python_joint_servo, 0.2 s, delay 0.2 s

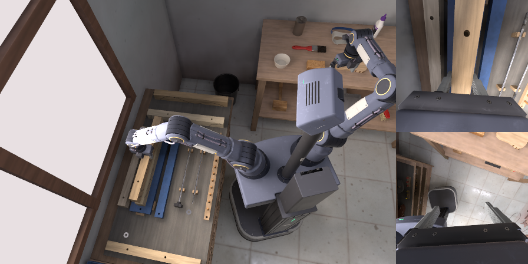R joints 9 -1 -4 98 -20 79 -10, 355 -370 400, 0 0 -100, 0 -100 0, 110. L joints 63 32 -7 76 -4 54 -88, 250 678 170, 0 -1 -100, -39 -92 1, 44. Torso joints 595. Base. Camera -368 391 1517, 46 -1 -89, -20 -98 -9
right.servo_j([0.161, -0.021, -0.076, 1.713, -0.348, 1.377, -0.182])
right.gripper.move(0.110)
left.servo_j([1.093, 0.565, -0.115, 1.322, -0.078, 0.938, -1.543])
left.gripper.move(0.044)
torso.move(0.595)
base.move(0.000, 0.000, 0.000)

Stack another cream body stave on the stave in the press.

left.servo_j([1.096, 0.568, -0.114, 1.327, -0.074, 0.926, -1.542])
left.gripper.move(0.034)
